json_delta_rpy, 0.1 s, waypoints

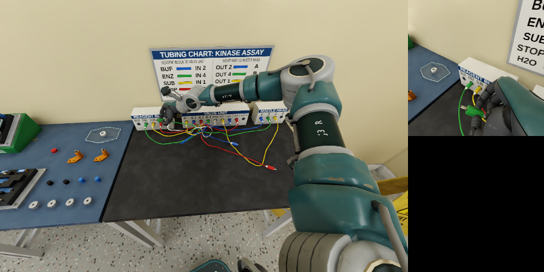R 663 -67 158, -3 61 -80, 100 1 -3, 0, tips 16 36 105, 18 57 108, 7 45 63, -10 43 56, -22 42 51. Base. Head -24 46. Camera 129 -38 597, 63 -28 -72, -40 -91 0

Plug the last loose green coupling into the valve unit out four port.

{"arm": {"position": {"x": -0.9, "y": 5.1, "z": 1.4}, "rotation": {"roll": -0.4, "pitch": 0.2, "yaw": 0.3}, "thumb": {"thumb_x": 4.7, "thumb_y": 19.8, "thumb_z": -11.7}, "index": {"index_x": 5.1, "index_y": -21.0, "index_z": -15.1}, "middle": {"middle_x": 0.0, "middle_y": 0.1, "middle_z": 0.0}, "ring": {"ring_x": -0.2, "ring_y": -0.6, "ring_z": -0.2}, "little": {"little_x": 0.3, "little_y": 0.0, "little_z": -0.1}}, "base": {"forward": 0.4, "left": 0.0, "turn_left": 0.0}, "head": {"pan": -0.9, "tilt": 0.0}}
